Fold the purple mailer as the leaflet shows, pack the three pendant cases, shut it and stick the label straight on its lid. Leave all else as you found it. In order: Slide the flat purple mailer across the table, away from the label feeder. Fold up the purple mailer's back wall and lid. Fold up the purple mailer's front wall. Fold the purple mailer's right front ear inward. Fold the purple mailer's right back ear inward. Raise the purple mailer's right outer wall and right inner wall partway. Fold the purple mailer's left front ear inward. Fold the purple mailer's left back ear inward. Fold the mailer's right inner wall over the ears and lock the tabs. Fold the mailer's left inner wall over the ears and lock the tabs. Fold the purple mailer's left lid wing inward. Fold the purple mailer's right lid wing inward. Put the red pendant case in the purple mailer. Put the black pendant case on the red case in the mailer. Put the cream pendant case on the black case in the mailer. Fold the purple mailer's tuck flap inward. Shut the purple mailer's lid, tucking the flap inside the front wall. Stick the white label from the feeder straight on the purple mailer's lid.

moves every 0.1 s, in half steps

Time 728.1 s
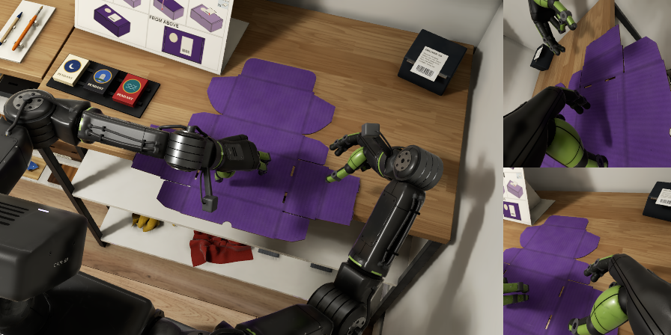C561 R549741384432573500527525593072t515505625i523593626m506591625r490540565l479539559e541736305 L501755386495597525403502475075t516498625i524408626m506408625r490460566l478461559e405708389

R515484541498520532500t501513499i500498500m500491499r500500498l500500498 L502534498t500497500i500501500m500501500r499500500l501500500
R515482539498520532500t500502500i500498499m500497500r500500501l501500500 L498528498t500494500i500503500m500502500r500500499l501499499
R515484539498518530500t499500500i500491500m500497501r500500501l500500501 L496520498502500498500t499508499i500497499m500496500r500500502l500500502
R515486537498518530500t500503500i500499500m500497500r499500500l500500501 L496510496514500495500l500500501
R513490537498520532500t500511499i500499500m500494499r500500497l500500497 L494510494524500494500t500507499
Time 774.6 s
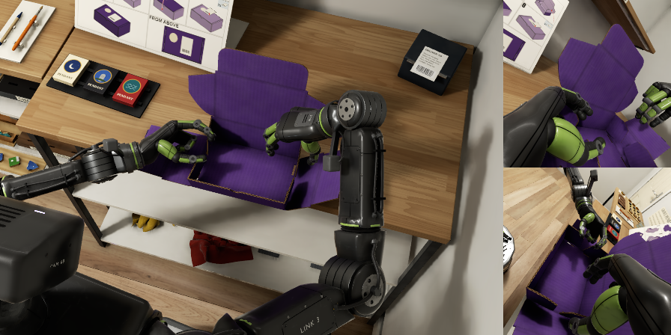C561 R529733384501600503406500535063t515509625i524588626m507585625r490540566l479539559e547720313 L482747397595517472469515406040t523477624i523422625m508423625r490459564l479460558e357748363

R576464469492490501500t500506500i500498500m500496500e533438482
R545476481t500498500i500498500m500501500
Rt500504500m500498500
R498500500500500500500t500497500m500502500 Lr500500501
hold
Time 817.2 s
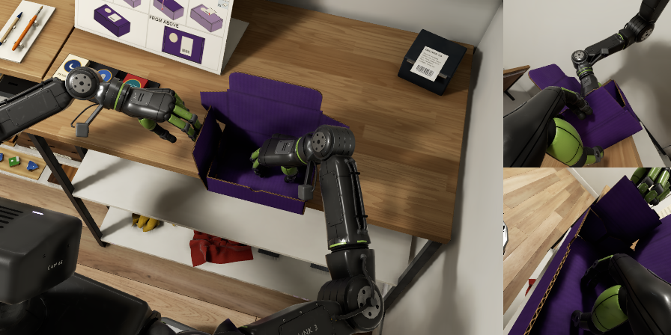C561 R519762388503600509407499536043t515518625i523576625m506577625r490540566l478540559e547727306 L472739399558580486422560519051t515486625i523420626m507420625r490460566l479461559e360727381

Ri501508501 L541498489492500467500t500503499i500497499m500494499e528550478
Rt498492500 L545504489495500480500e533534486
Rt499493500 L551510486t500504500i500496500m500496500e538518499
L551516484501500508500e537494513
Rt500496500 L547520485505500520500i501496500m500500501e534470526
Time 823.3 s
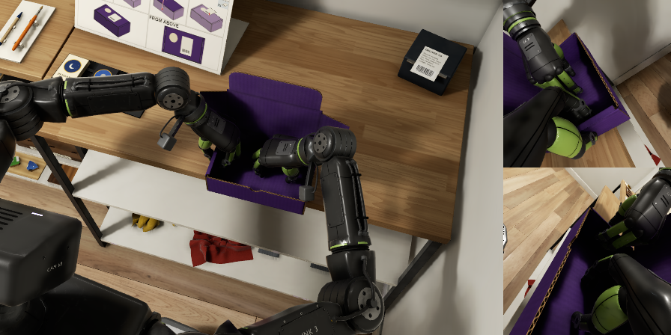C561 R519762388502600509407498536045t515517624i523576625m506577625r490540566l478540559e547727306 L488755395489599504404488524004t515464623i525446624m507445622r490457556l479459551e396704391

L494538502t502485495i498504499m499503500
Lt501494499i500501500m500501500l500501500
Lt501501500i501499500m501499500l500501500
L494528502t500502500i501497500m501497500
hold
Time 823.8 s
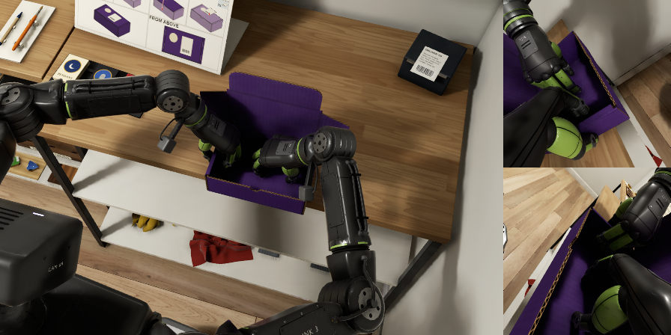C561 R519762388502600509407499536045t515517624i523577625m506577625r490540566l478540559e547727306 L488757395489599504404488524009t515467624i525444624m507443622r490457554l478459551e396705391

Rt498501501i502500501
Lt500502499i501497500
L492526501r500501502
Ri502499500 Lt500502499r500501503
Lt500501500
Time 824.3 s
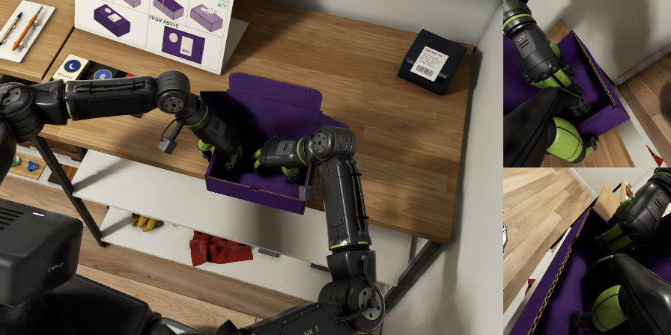C561 R520762388502600509407499536044t515518625i524577626m506577625r490540566l478540559e547727306 L489757395489599505404488524014t515469623i526440624m507441623r490457553l478459551e396705391

Lr500500505
hold
Rt498500500 Lr500500505
hold
Rt498499499 Lr500501505
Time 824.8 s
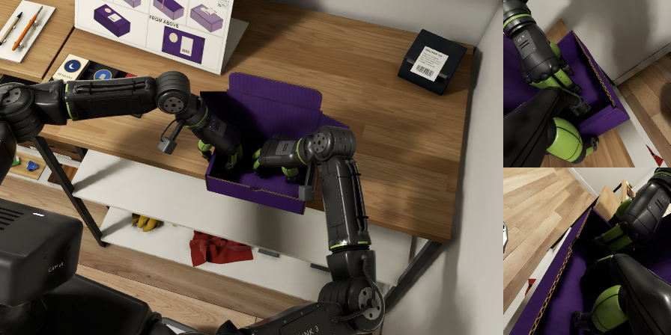C561 R519762388503600509407499536044t515518625i525577626m506577625r490540566l478540559e547727306 L489757395489599505404488524015t515470623i526440624m507441623r491457554l478459551e396705391

hold
Ri500499500 Lr499500506
hold
Ri500500501
Ri500500501
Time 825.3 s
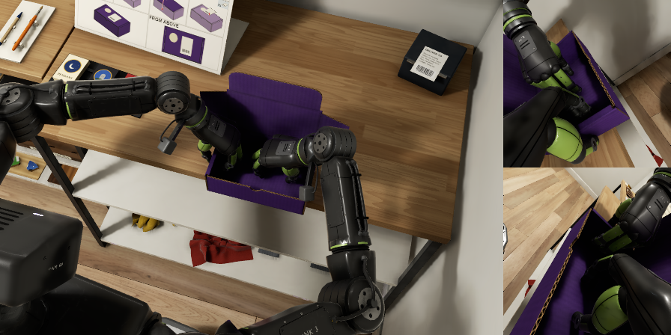C561 R519762388502600509407498536045t514517624i524576625m506577625r490540566l478540559e547727306 L488757395489599505404488524015t515470623i526440624m507441623r490457555l478459551e396705391

Lr500501505
Rt499500501i500501500 Lt500501500i500498500m500498500r500501506l501500501
L492504501496500504500t500503501i499495501m500494502r500502509e498492502
Rt500500501 L492470501t500502501r500503512l501502505
L496438504t500506501i499493501m499492502r500500512l500501504
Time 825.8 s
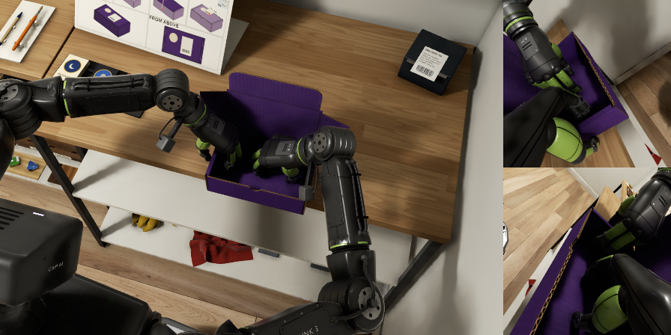C561 R519762388502600509407499535045t514517624i524576625m506577625r490540566l478540559e547727306 L487754395488599505404487524021t515472624i525436625m507436624r490459563l479459553e396702392

L500412502496500498500m499494501r500500506l501502504
R512518495 L492426501494492494500i499496500r500500499l500501504
R524504494 L480464503489478489500m500498500
R524494494498506500500 L470486504487470487500m500499500r500500498l500500502
R514488497498514500500t500497500 L468490504487468487500t500501500i500499500m500499500r500500499l500499501e438502504
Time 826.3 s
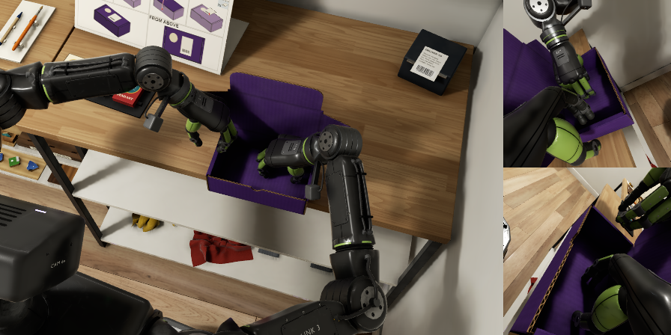C561 R523762388503600507407500537045t514518625i524579625m506577625r490540566l478540559e548726305 L484740396495600496401496511031t515476624i524430625m506430625r490459567l478461559e387698393

R496486498500522502500i500498500 L466488500487470487500t500502500i500498500m500498500
R486490499500530502500 L466488500487470487500m500498500
R480494503498534502500t501500500 L466490500487468487500
R477498506498534502500 L466490502487468487500
R479500507498536504500 L466492504485468487500
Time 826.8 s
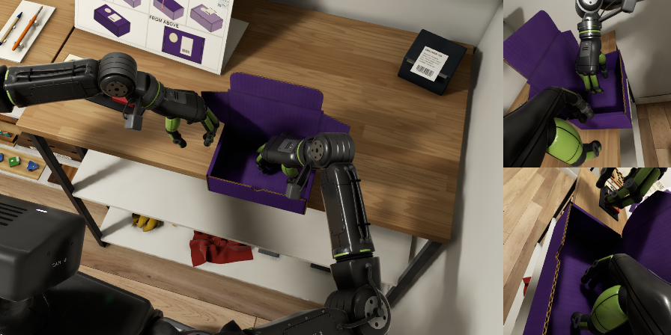C561 R520761388503600505420499561045t515516625i524577625m506577625r490540566l478540559e549728302 L476737396511598485402508481035t515478624i524428625m506428625r490459566l478461559e371699392

R480498505498536504500 L468492502485470487500t500501500i500499500m500499500
R480498503498534502500 L468490502487470487500t500502500i500498500m500498500
R480498505498534502500 L468490502489468487500
R480500505498534504500 L473492508487468487500e457500487
R480500505498534504500 L481494517487470487500i500499500
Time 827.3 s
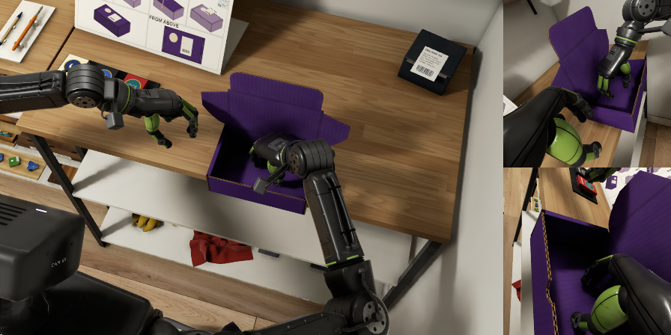C561 R515761390501600502445499583045t515516625i524577625m506577625r490540566l478540559e548730300 L469735397529593479414516452039t514480624i524427625m506426625r490459566l478461559e357701388

R484504503498528502500 L488496523487470487500
R486510503498520502500 L492498526487468487500t501501500i500499500m500499500
R492518499498512502500 L494496528487468487500t501503500i500498500m500498500
R496524498500506500500 L494496530487468487500m500498500
R498526496 L496498530487468487500t500502500
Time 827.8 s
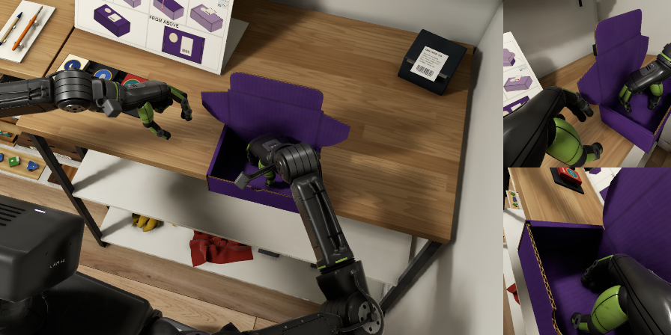C561 R512762391500600501460499592047t514515624i524577625m506577625r490540566l478540559e547732300 L467734405547586479434518427043t515482624i524424625m506424625r490459566l478461559e352704386

R498528496t501502500 L498498532487470487500m500499500
Rt502503500 L511498547489472489500
L525496568491476491500
Rt503504500 L538494581491478491500e549502517
Rt503505500 L544492589491480491500
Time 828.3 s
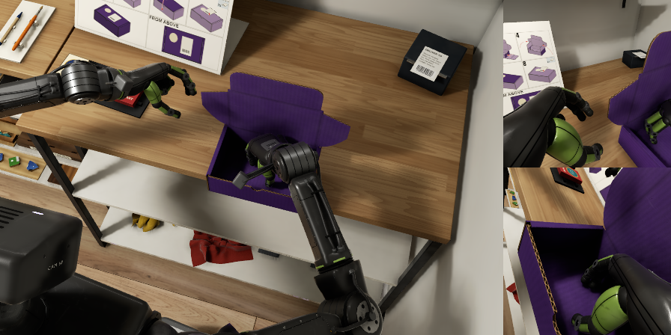C561 R512763391500600500460500592047t513514624i524576625m506577625r490540566l478540559e547732301 L472732420560578483456515411044t515483624i524424625m506424625r490459566l478461559e357707387

Ri499501500 L533494566494486494500
Rt504506500 L516496531
hold
Rt504507500
Rt504507501
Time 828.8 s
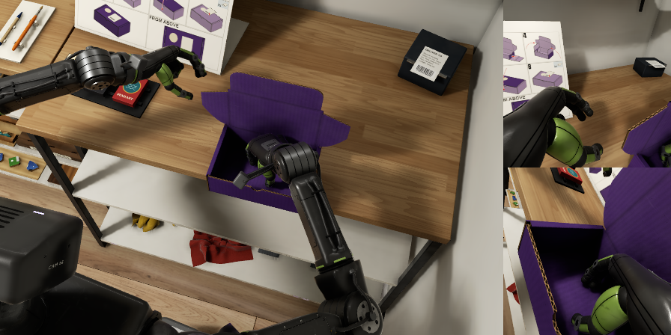C561 R512763391500600500460500592047t514514624i523577625m506577625r490540566l478540559e547732301 L476731429564576485462514408044t515483624i524424625m506424625r490459566l478461559e363708389

Rt504508501
Rt505508501
L500500500
Rt504508500
Rt504508500
Ri501499500
Rt504509499
L504500500500500498500
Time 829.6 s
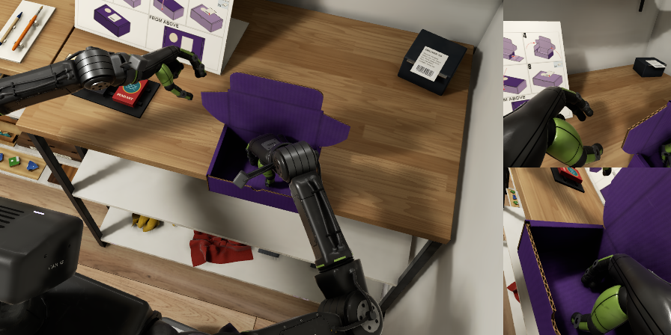C561 R512763391501600500460501592046t515515625i524577625m506577625r490540566l478540559e547732301 L476732429564576485462514408044t515483624i524424625m506424625r490459566l478461559e363708389

L520500497497502488500
Rt504510499 L536500495493502479500
L545500493492502475500
L541500489490504477500
L520504471485502489500
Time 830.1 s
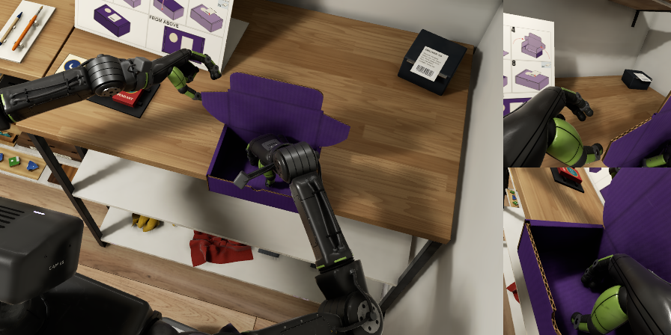C561 R512763391500600500460500592046t515515624i524577625m506577625r490540566l478540559e547732301 L485731427575563479462515409044t515483624i524424625m506424625r490459566l478461559e367713389

L499502454482500501500
Rt504511500 L496500446483498507500
L506496444485496507500e500500500
Ri499499501 L522494449488494505500e516500503
L535492456490494503500t502504500e532500506
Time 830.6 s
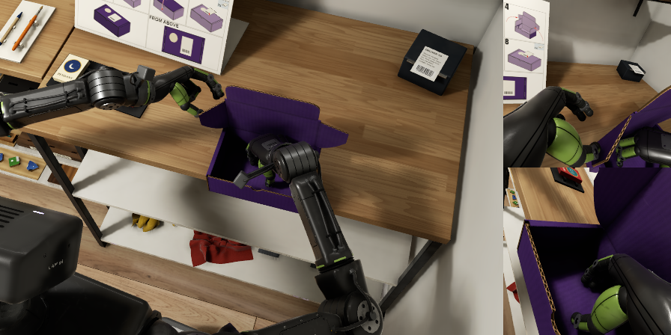C561 R512763391501600500460500592046t515515625i524577625m506577625r490540566l478540559e547732301 L487731414574562473465500406041t513480624i524424625m506424625r490459566l478461559e367715388

Rt505512499 L540492469492496503500t503505501e540500507
L537492481496496502500t503502501i500501500m500501500
L531494490t503494500i500502500m500503500r500500499l501500500
L524496496500498500500t503487498i499505500m500506499r500500497l501500498
Rt505513498i500499499 L518498499t503481496i499509499m500509498
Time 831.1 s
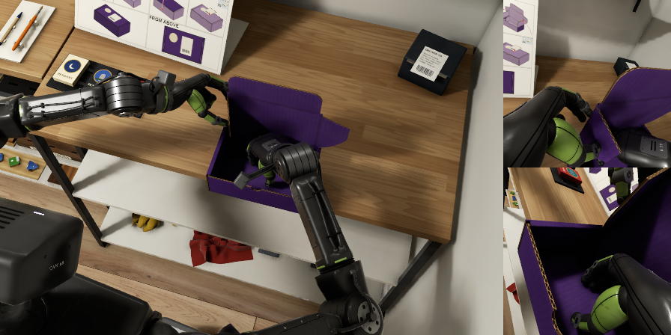C561 R512762391500600500460500592046t515516625i524577626m506577625r490540566l478540559e547732301 L495729408574562473468497405036t514477624i524426625m506426625r490459565l479461559e376715389

L516500501500498500500r500500497l501500497
L514500503t502486496i500508498m500507498r500500497
L512500503t501491498l501500498
L510500503t501491498i500506499m499505499r500500497l500500498
Rt505513499 L510500503l500500498
